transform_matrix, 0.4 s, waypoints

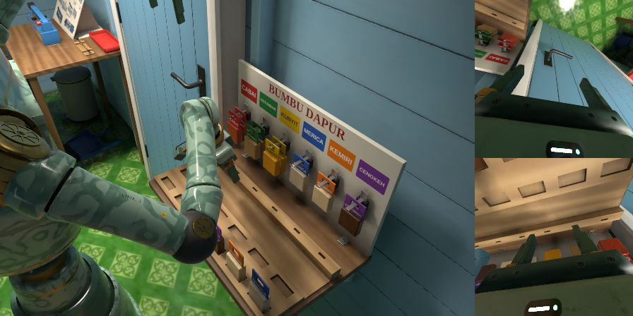R 493 -162 125, 34 0 -94, 1 100 0, 71. L 522 164 445, 18 14 -97, -16 98 11, 110. Base. Camera 98 -777 780, 44 63 -64, 82 -57 0
right matrix: -0.942 0.005 0.336 0.493 0.007 1.000 0.002 -0.162 -0.336 0.004 -0.942 0.125; gripper: 0.071
left matrix: -0.971 -0.160 0.180 0.522 -0.136 0.981 0.140 0.164 -0.199 0.111 -0.974 0.445; gripper: 0.110
base: 0.000 0.000 0.000

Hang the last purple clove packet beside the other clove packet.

right matrix: -0.949 0.014 0.314 0.378 0.012 1.000 -0.008 -0.279 -0.314 -0.004 -0.949 0.123
left matrix: -0.970 -0.160 0.181 0.522 -0.136 0.981 0.141 0.164 -0.200 0.112 -0.973 0.445
